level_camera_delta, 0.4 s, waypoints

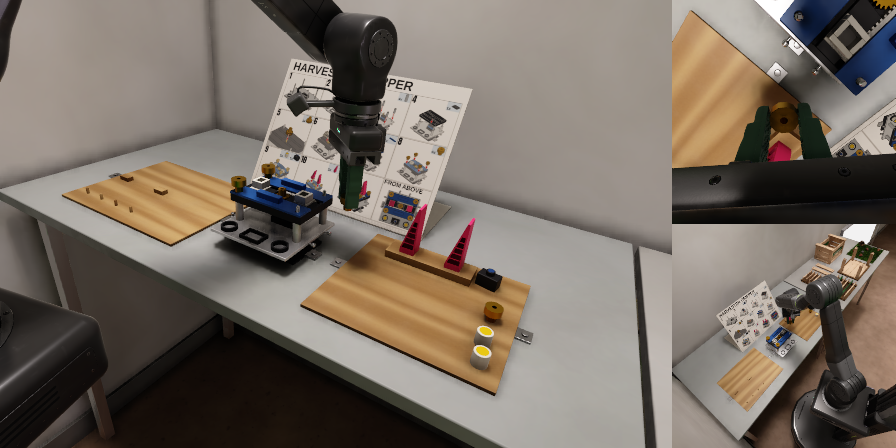R 41 282 619, 0 100 -1, -28 1 96, 24. Base. Camera 399, 3 47 88, 100 -7 0

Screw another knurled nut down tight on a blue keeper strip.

R465491558500467500477 B500500500
